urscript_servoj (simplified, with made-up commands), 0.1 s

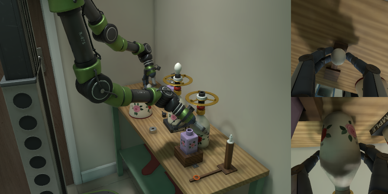R joints -23 3 68 -61 -55 -35, 587 -103 93, 66 17 -74, -25 97 0, 84, tips 0 -50 145, 12 51 146, -12 51 146. L joints 36 26 41 35 -80 64, 505 467 57, -3 7 -100, 35 -93 -7, 28, tips 0 22 145, 12 -23 147, -12 -23 146. Torso joints 772. Base. Camera 100 -1099 792, 21 87 -44, 97 -25 -3
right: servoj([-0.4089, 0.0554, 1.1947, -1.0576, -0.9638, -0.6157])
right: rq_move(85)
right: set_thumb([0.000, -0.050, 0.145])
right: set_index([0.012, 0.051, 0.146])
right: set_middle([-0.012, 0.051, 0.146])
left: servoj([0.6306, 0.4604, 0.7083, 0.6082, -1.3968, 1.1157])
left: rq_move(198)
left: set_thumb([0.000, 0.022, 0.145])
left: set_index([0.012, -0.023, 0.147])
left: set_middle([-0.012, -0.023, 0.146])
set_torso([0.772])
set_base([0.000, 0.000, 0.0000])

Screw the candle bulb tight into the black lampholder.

right: servoj([-0.4085, 0.0543, 1.1956, -1.0579, -0.9625, -0.6143])
right: rq_move(115)
right: set_thumb([0.000, -0.020, 0.141])
right: set_index([0.012, 0.026, 0.144])
right: set_middle([-0.012, 0.027, 0.144])
left: servoj([0.6292, 0.4473, 0.7448, 0.6062, -1.4155, 1.1301])
left: rq_move(228)
left: set_thumb([0.000, 0.017, 0.143])
left: set_index([0.012, -0.019, 0.145])
left: set_middle([-0.012, -0.020, 0.145])
set_base([0.000, 0.000, 0.0002])
